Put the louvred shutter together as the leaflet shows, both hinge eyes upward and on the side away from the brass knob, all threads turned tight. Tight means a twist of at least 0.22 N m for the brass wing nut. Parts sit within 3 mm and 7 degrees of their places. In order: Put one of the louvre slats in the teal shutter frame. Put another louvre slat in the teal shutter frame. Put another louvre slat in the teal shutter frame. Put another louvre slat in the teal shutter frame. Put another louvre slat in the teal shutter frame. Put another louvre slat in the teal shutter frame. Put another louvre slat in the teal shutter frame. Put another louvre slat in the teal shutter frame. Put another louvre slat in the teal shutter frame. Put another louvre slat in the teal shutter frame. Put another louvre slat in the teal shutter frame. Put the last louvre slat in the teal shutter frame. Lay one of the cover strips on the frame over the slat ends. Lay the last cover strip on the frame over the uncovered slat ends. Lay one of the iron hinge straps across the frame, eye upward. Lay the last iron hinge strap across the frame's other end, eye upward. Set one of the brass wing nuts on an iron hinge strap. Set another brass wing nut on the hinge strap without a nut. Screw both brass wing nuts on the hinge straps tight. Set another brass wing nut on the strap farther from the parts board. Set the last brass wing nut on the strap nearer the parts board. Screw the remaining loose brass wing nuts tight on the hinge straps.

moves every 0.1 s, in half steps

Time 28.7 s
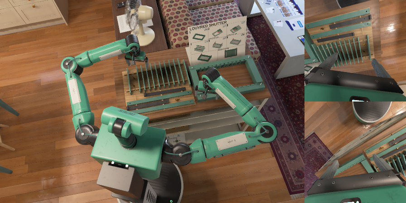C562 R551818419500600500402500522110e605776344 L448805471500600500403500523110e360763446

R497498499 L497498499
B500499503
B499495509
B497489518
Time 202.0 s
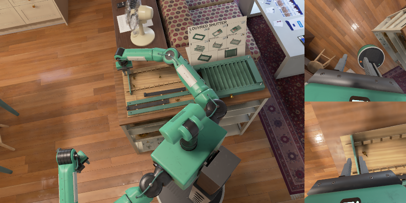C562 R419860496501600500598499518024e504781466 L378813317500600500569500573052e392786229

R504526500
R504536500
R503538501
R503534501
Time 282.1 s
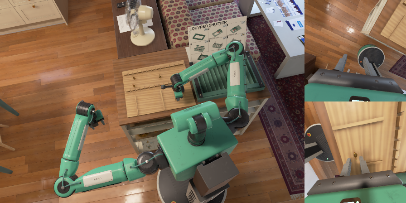C562 R508866444500600500482500598027e593777466 L392813376500600500591500541052e371787290

R478498491500494500500 B501498486
R475498490500494500500 B501498484
R472498489500494500500e463498503 B502498482
R467500487500492500500e461496504 B502497481
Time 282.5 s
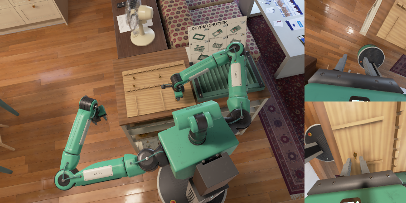C562 R508866444501600500483500599027e593777465 L395813383500600500593500537052e370787298

R463500486501490502500 B502497479
R463500486501490502500 B502497478
R462498484500492500500 B502497477
R461498482500492500500 B502497476
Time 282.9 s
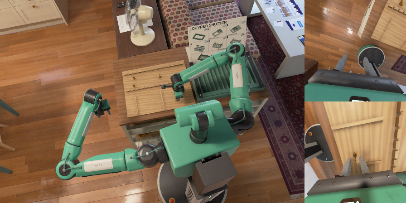C562 R508866445500600500482500598027e594777463 L400813393500600500595500531052e369786310

R460498485500490500500 B502497476
R462498484500490500500 B502497477
R463498486501492502500 B502497477
R463498486501492502500 B502497478
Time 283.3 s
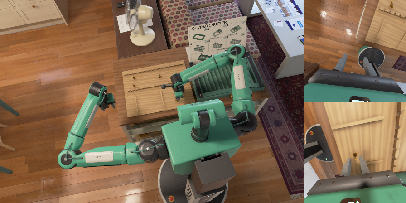C562 R509866445500600500483500598027e595778461 L406813404500600500597500524052e370786323

R465498487500492500500 B502497479
R469498486500492500500e460498500 B501497481
R472498487501494502500 B501497483
R477498489501494502500 B501498486
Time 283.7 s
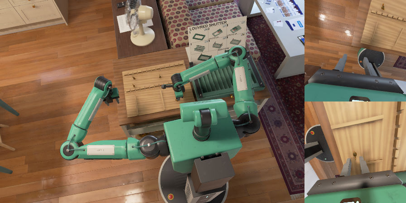C562 R509866445500600500483500599027e596778458 L411813412500600500598500518052e371786333

R480498492 B501499488
R485500493500496500500 B501499490
R489500493 B501499492
R497498497
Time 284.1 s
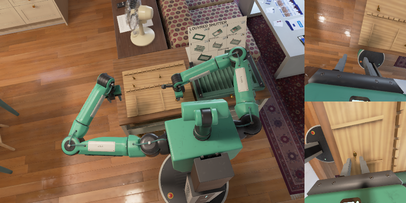C562 R509866445500600500483500599027e596779457 L414813416500600500599500515052e371786339

hold
R501498497
hold
hold
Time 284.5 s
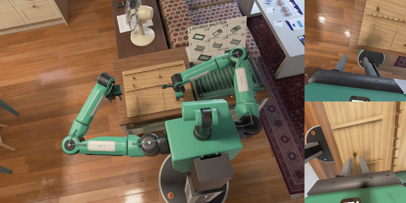C562 R509866445500600500483500599027e596779457 L415813416500600500599500515052e371786339

hold
R501512497
R499526496
R499534496
